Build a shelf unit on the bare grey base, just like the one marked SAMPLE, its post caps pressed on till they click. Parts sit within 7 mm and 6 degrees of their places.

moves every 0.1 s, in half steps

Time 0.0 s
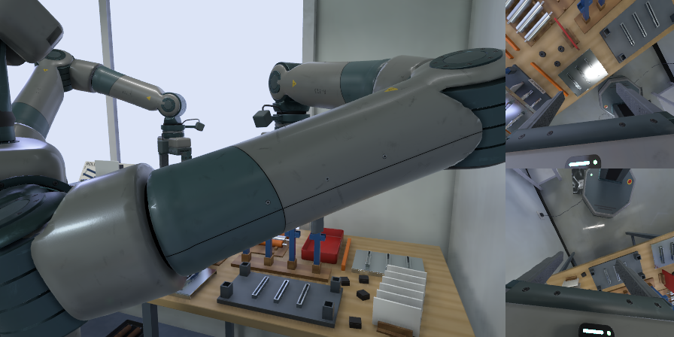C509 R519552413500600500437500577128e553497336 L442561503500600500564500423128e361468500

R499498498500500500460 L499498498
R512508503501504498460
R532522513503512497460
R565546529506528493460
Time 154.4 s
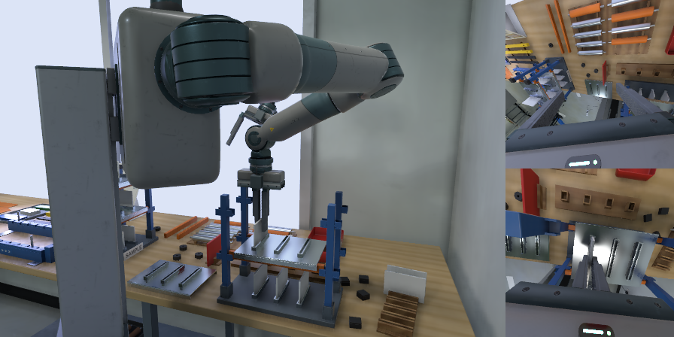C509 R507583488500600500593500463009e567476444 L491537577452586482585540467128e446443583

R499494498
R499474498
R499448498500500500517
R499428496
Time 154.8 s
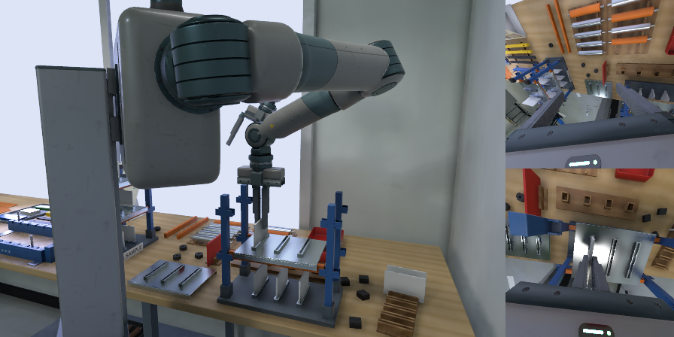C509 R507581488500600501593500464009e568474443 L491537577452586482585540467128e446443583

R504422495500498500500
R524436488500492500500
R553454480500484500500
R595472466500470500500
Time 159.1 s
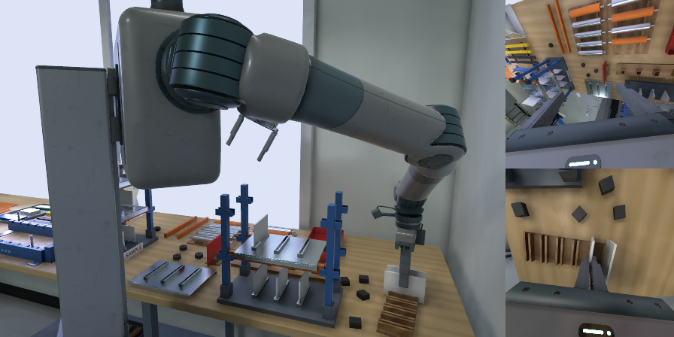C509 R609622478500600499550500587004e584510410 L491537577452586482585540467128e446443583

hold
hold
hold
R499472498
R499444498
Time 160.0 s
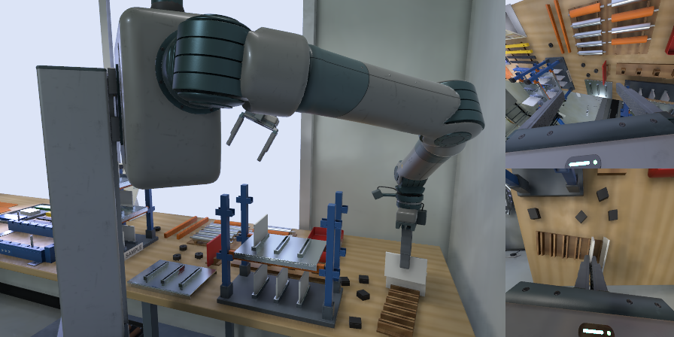C509 R609608478501600500550500586004e588497405 L491537577452586482585541467128e446443583

R470320496499542502500e518374472
R455314496499554502500e510374472
R435318494499562502500e503374476
R417326493499568502500e494372478
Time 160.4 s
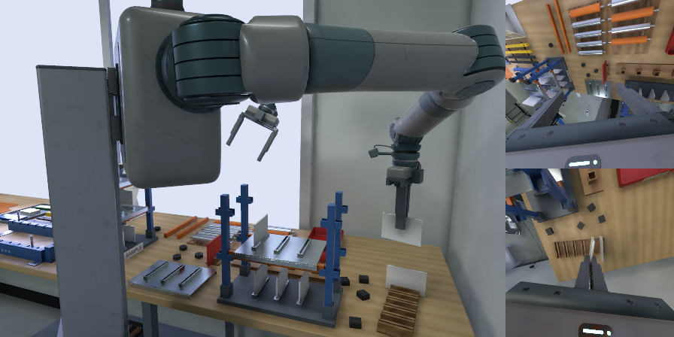C509 R603575478501600500572499569004e591475399 L491538577452586482585541467128e446443583

R397340490499574502500
R387356489499574502500
R385380487499570502500
R390400484499564502500
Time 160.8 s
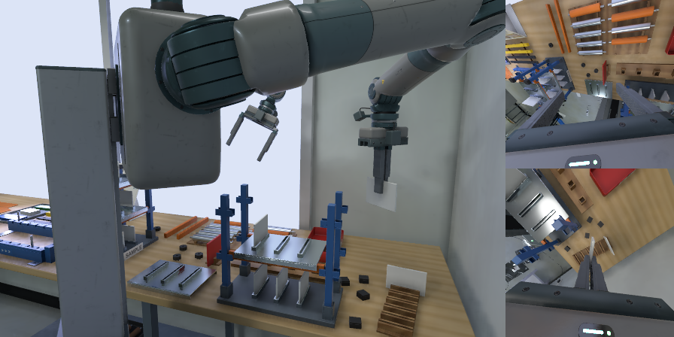C509 R586551477501600500594499535004e588455396 L491537577452586482585540467128e446444583

R399422482499556502500
R405438482499550502500
R407456484499546502500e478446511
R404472486499542502500e479454517
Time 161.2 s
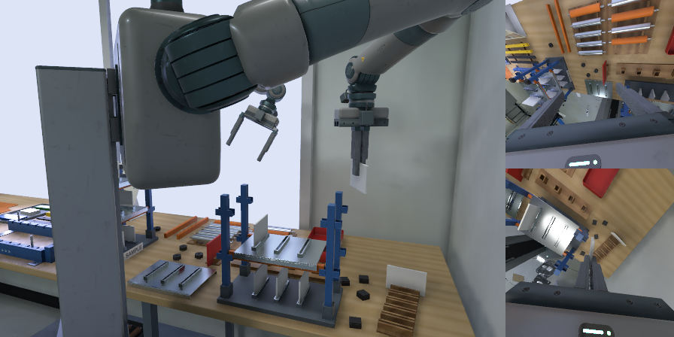C509 R570540475501600500600499505004e585444396 L491537577452586482585541467128e446443583

R403490489499540502500e477464529
R402508493500538500500
R407526499500536500500
R412544502500534500500
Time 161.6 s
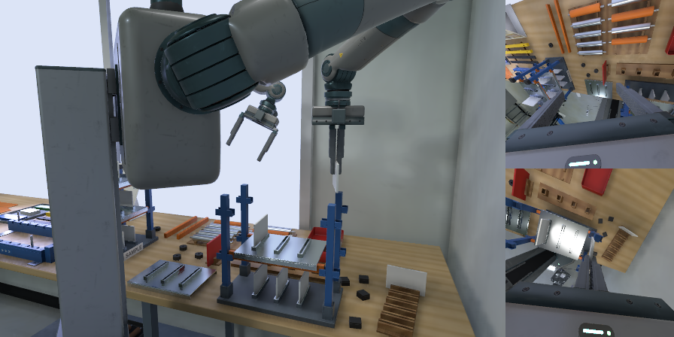C509 R554540474501600500599499483004e581438401 L491537577452586482585541467128e446444583

R422560503501532502500
R430574505502528501500
R436596505502522501500
R445614505500514500500e493562577
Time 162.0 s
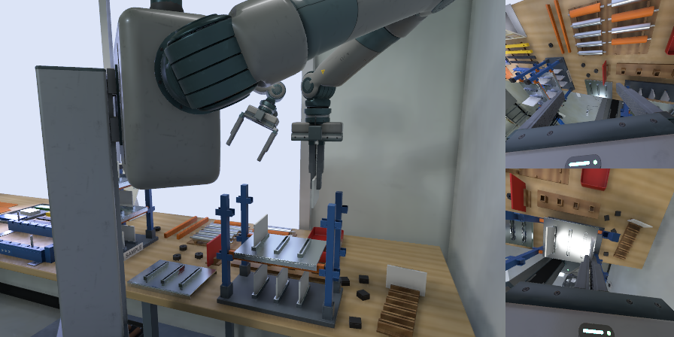C509 R542552476500600500594500467004e578441412 L491537577452586482585540467128e446443583

R460624503e497576572
R475622501e500580558
R486602498e503572540
R493576496e503560528
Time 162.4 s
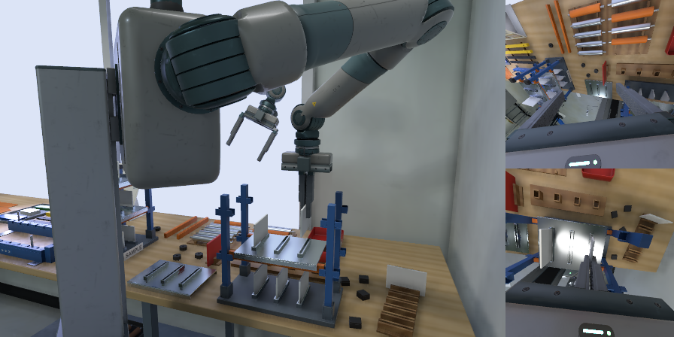C509 R537572477500600499593500464004e578453422 L491538577452586482585540467128e446443583

R497544497e502536515
hold
R499506498
hold
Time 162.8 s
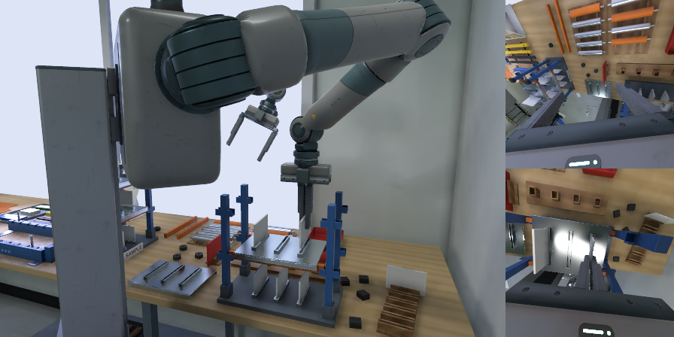C509 R537577476500600500593500464004e578458424 L491537577452586482585540467128e446443583

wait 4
R499498496
hold
hold
R501500498
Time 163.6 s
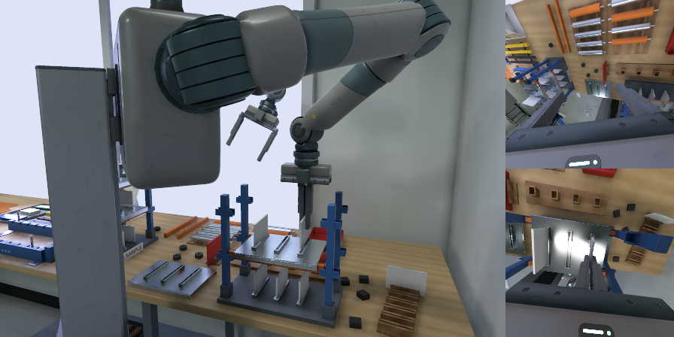C509 R537578476500600500593500464004e578458424 L491537577452586482585540467128e446443583

R502502501
R503506503
R503508505
R501510502
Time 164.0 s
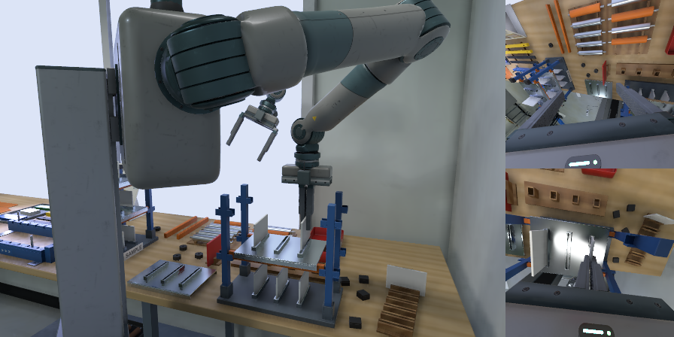C509 R537579477500600500593500464004e578459424 L491537577452586482585540467128e446443583

R500512500
R499512498
R499512498
R499512498
